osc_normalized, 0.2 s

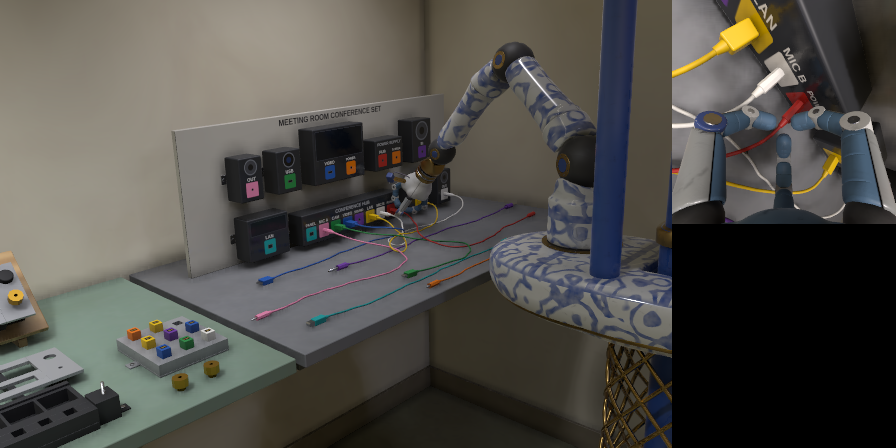R 701 -153 48, 65 -3 -76, 33 -89 32, 19, tips 0 -18 132, 15 9 132, -16 9 132. Base. Camera -556 1262 526, 71 -65 -26, -69 -73 -5

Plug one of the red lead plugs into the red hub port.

[-0.091, 0.020, 0.107, 0.001, 0.002, 0.076, 0.72, 0.000, 0.000, 0.000, -0.008, 0.001, 0.004, 0.000, 0.000, 0.000, 0.000, 0.000, 0.000]
